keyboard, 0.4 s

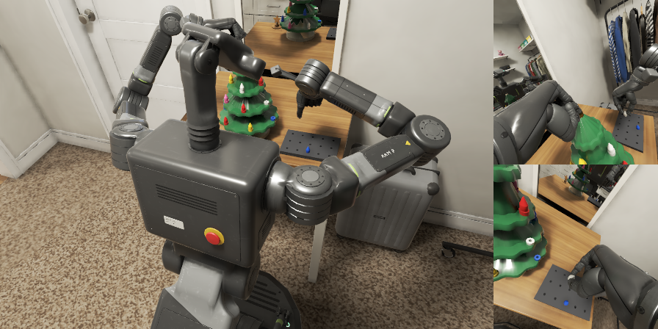R 131 647 883, -17 98 6, 37 1 93, 0, tips 15 34 123, 16 55 125, 7 44 66, -10 41 58, -21 40 53. L -46 477 990, 58 80 -14, -78 49 -40, 0, tips 21 -44 80, 17 -49 125, 6 -44 74, -10 -40 66, -22 -39 60. Base. Camera 1596, -5 70 71, 100 7 0

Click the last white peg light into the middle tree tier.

R> a53 r33 w43 e5 x1 middle 0 1 -1 ring 0 1 -2 little 0 1 -1 L> a1 index 0 -1 0
